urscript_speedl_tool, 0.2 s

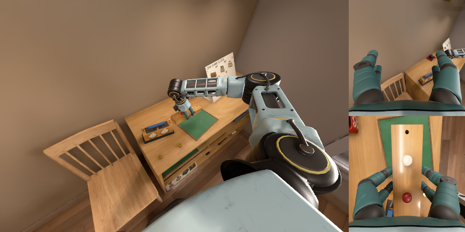R 72 511 478, 29 93 22, 59 0 -81, 50, tips 18 -33 130, 19 34 131, -19 33 131, -19 -33 131. L -375 112 132, 7 14 99, 100 1 -7, 112, tips 19 66 131, 19 -66 131, -19 -66 131, -19 66 131. Base. Head -33 48. Camera 673, 0 75 66, 100 0 0

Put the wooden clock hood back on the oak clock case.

speedl(in_tool([-0.188, -0.083, -0.117, -0.10, 0.01, 0.25]), a=5) # right
rq_move(173) # right
set_thumb([0.000, 0.000, 0.000]) # right
set_index([0.000, 0.000, 0.000]) # right
set_middle([0.000, 0.000, 0.000]) # right
set_ring([0.000, 0.000, 0.000]) # right
speedl(in_tool([0.000, -0.001, -0.001, 0.00, 0.00, 0.00]), a=5) # left
rq_move(0) # left
set_thumb([0.000, 0.000, 0.000]) # left
set_index([0.000, 0.000, 0.000]) # left
set_middle([0.000, 0.000, 0.000]) # left
set_ring([0.000, 0.000, 0.000]) # left
set_base([0.000, 0.000, 0.00])
set_head([0.00, 0.00])
